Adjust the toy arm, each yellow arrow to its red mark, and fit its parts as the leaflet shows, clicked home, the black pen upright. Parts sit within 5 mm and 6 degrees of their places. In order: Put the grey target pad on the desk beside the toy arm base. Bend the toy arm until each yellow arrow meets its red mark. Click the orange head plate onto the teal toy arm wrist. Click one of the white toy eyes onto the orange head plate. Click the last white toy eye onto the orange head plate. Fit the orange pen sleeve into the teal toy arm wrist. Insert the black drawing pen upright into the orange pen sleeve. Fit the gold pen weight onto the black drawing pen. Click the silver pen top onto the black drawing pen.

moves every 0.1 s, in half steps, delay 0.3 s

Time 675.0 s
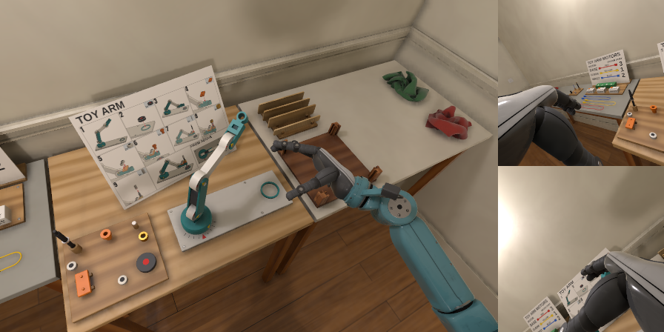C554 R525608327402500482482495598096t515488623i521606624m504606625e609626249 L455619239479590538595528486096t515512623i521394624m504394625e491632162

hold
B501496496
B504485484
B508471469
B511459456
B513449447
B514444441
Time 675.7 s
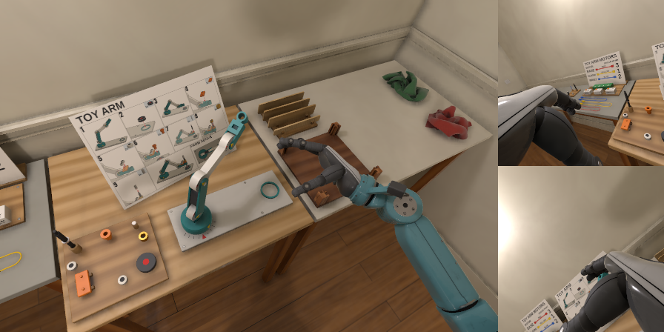C554 R531608331401500486486495599096t515488623i521606624m504606625e611626250 L457619244481590539595528483096t515512623i521394624m504394625e491632165

B514443440
B514447444
B512454451
B509465462
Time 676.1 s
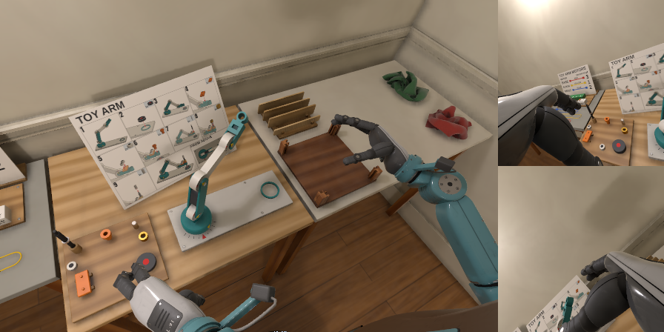C554 R570608355400500504504495600096t515488623i521606624m504606625e635626260 L482619283488590541590528465096t515512623i521394624m504394625e501632201

B506478476
hold
hold
hold
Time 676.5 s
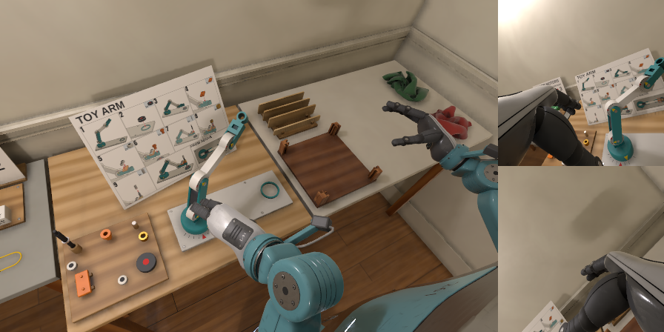C554 R597608366401500516516495599096t515488623i521606624m504606625e650626264 L501619305493590542585528455096t515512623i521394624m504394625e509632221

hold
hold
hold
hold
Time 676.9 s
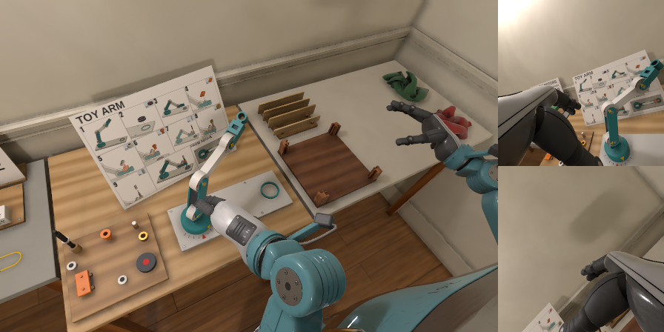C554 R596608365401500516516495599096t515488623i521606624m504606625e650626264 L500619305493590542585528455096t515512623i521394624m504394625e509632221

hold
hold
R500502500 L500502500
R500512500e504510500 L500512500e492512502
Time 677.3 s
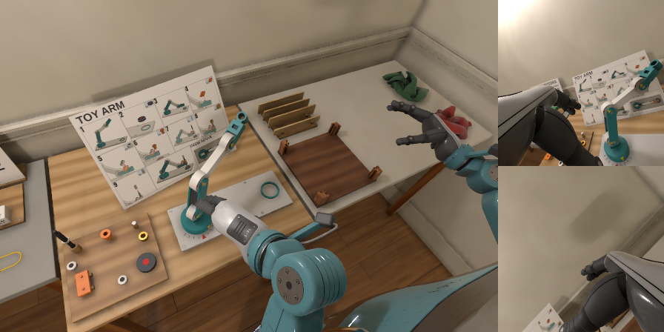C554 R596608365401500516516495599096t515488623i521606624m504606625e650626264 L500619305493590542585528455096t515512623i521394624m504394625e509632221

R500530500e509524500 L500530500e485528505
R499544502e511536501 L499544502e485542505
R499544502e508540502 L499544502e487544506
R500536500e504534500 L500536500e488538509
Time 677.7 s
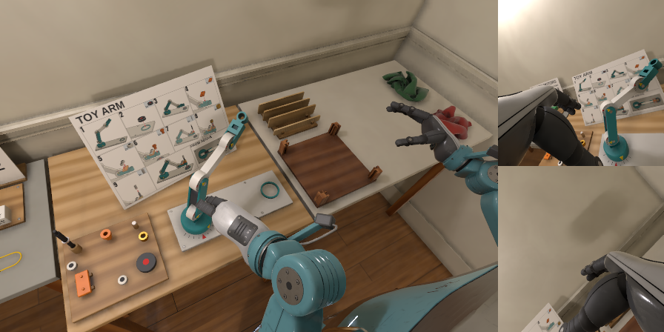C554 R596610365401500516516495599096t515488623i521606624m504606625e650627264 L500621305493590542585528455096t515512623i521394624m504394625e509633221

R501520498e504520500 L500520500e483522509
L500506500e484506507
hold
hold
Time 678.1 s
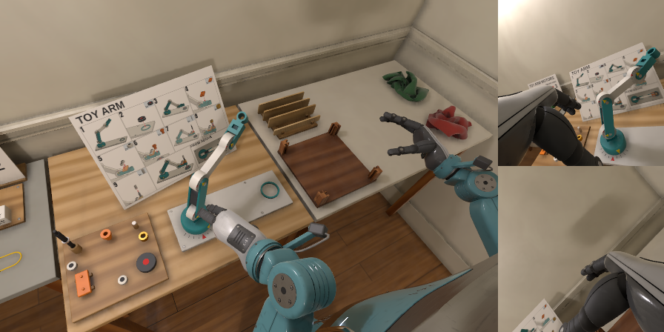C554 R596619365401500516516495599096t515488623i521606624m504606625e652635264 L500630305493590542585528455096t515512623i521394624m504394625e505642222

R500500500
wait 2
L497498501502498501500
L493494505506496501500
L483488509513492501500
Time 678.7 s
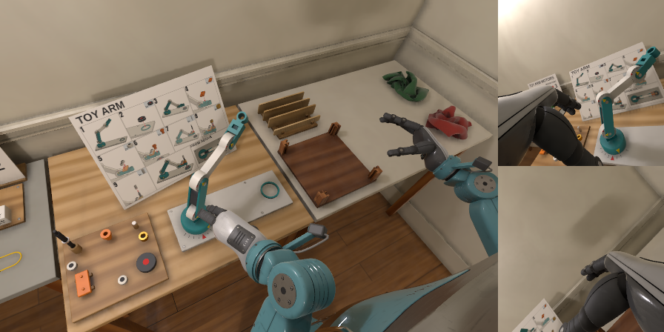C554 R596619365401500516516495599096t515488623i521606624m504606625e652635264 L500630305493590542585528455096t515512623i521394624m504394625e504642222

L474482513522488501500
L467474513530486503500e481496485
L462464515536484505500e475496483
L456454516544484507500e473496482
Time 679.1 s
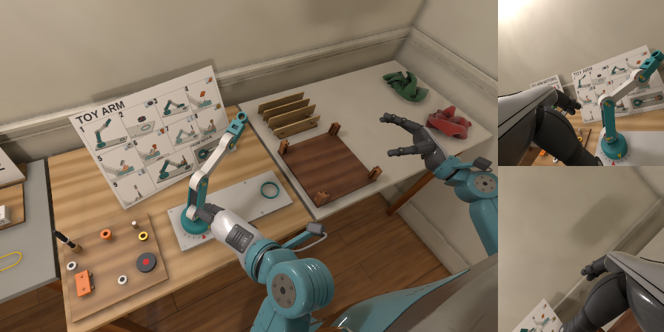C554 R596619365401500516516495599096t515488623i521606624m504606625e652635264 L499628306491588546586530459096t515512623i521394624m504394625e503642222

L456446516551486508500e473494478
L459436516557490509500e470492476
L464426511560496511500
L472420509564504513500
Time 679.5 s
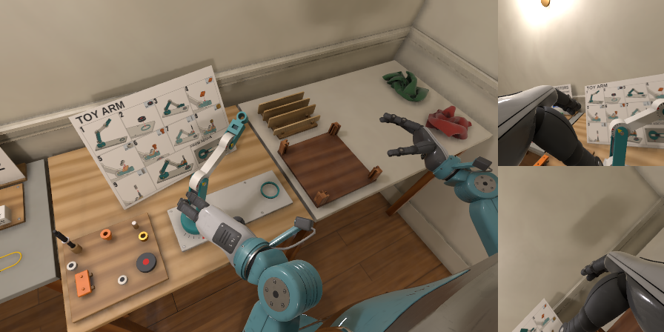C554 R596619365401500516516495599096t515488623i521606624m504606625e652635264 L490621310482573566588541478096t515512623i521394624m504394625e499641219

L485416505564514513500
L501416503563524515500
L519420499560534516500
L536432498553544516500e462480466
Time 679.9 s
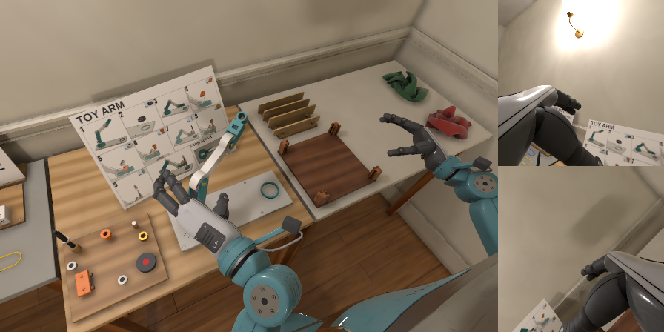C554 R596619365401500516516495599096t515488623i521606624m504606625e652635264 L482604314476538589585552501096t515512623i521394624m504394625e492639214

L553448496543554518500e463478465
L566468494529562519500e460474466
L571488492514568520500e454468467
L569510489499570525500e454464467
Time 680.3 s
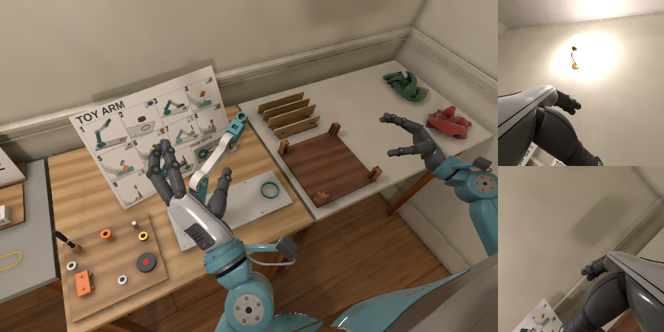C554 R596619365401500516516495599096t515488623i521606624m504606625e652635264 L486586314496496600580560505096t515512623i521394624m504394625e483635208

L563536490481566529500e454462467
L549564491464560528500e455458470
L531586490448550526500e457456471
L506604490436536523500e459454474
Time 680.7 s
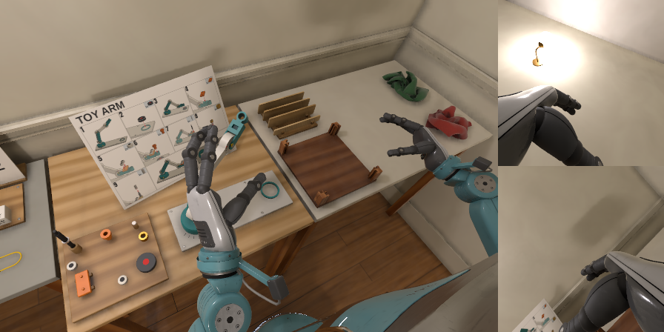C554 R596619365401500516516495599096t515488623i521606624m504606625e652635264 L504584312549490587563573473096t515512623i521394624m504394625e472627199

L480612486430522522500e461454475
L452616484425504519500e465454477
L430608478426490517500e468456479
L413596475430476518500e472458484
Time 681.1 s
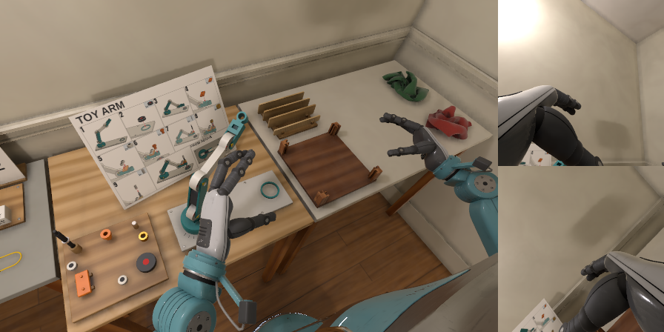C554 R596618365401500516516495599096t515488623i521606624m504606625e652635264 L510604309572531563535562430096t515512623i521394624m504394625e464618194

L400582473435468516500e474460485
L394564472445460515500e478464490
L393548469454456515500e480466491
L398532469464456514500e483468493
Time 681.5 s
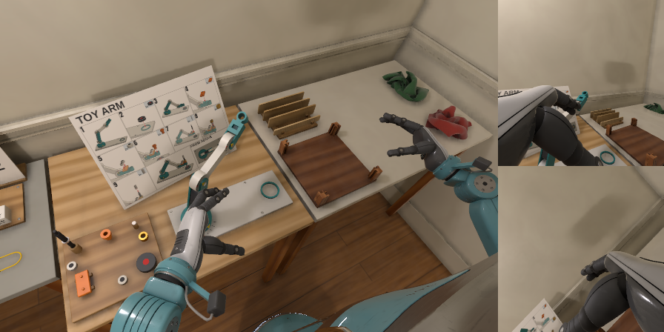C554 R596618365401500516516495599096t515488623i521606624m504606625e652635264 L494627303561567543537524410096t515512623i521394624m504394625e458609190

L406520471471458514500e487472495
L418510474477462512500e489480499
L432504477484468512500e491484500
L448500482491474508500e494486499
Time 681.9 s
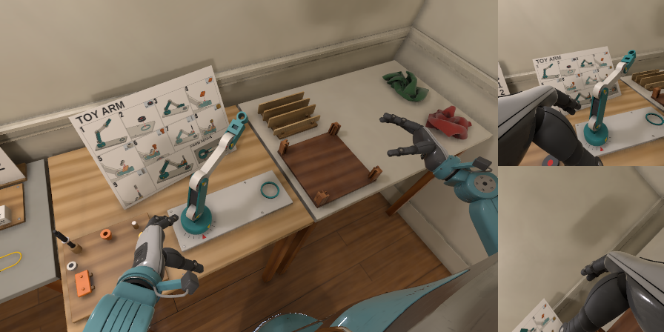C554 R596618365401500516516495599096t515488623i521606624m504606625e652635264 L471637297541584536562502422096t515512623i521394624m504394625e454602188

L466498487494482506500e496490500
L483498493495490504500
L495500497
L500500500
